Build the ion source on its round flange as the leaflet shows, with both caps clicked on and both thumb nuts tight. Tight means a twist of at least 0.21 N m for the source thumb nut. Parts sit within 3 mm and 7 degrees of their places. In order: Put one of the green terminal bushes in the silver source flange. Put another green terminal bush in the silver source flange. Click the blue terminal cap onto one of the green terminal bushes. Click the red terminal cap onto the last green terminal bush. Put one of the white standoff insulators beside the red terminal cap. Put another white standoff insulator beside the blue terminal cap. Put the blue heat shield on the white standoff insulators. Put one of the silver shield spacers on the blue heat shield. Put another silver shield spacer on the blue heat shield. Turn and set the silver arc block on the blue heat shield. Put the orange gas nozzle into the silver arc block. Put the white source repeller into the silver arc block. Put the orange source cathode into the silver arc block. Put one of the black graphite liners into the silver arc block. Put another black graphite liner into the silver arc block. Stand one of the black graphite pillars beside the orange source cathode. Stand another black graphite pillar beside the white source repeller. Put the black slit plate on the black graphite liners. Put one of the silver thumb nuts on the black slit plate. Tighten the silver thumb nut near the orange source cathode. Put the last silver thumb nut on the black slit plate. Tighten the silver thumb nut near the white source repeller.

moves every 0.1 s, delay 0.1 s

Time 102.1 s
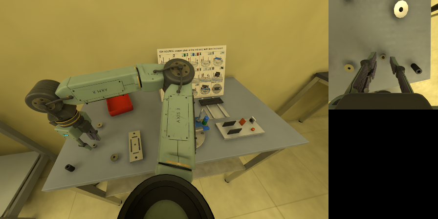C546 R420606307500600500486500401035e507544330 E502545

R500508499
R500503500
hold
R501500500500500500477
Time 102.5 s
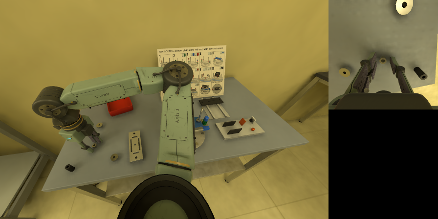C546 R420610307500600500486500401035e507545330 E502545

hold
R500500500
hold
hold
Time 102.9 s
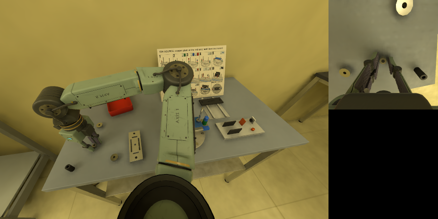C546 R420610307500600500486500401020e507545330 E502545

hold
hold
R500500500500500500496
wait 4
R502491501
R506482501500501500500
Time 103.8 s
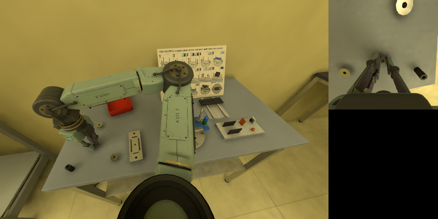C546 R420610307500600500486500401015e507545330 E502545

R519474503500503500500
R533470506500505500500
R542471508499506500500
R545476509499506499500
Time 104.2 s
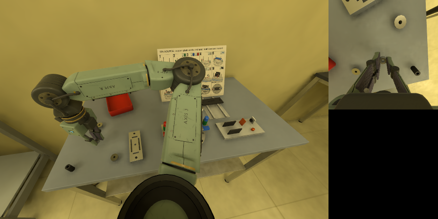C546 R428599308500600501481501402015e517541327 E502545

R546478509500506499500
R547478509500506499500
R547478508499506499500
R547477509499507499500e543505476
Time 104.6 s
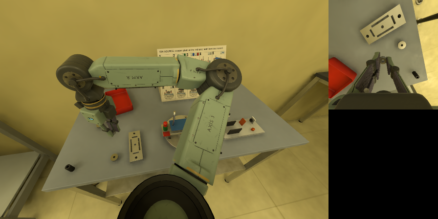C546 R448589312499600501472500404015e538540319 E502545

R547477509500507499500e539506475
R547477509500506499500
R547478509500506499500
R547478509499506499500e532492461
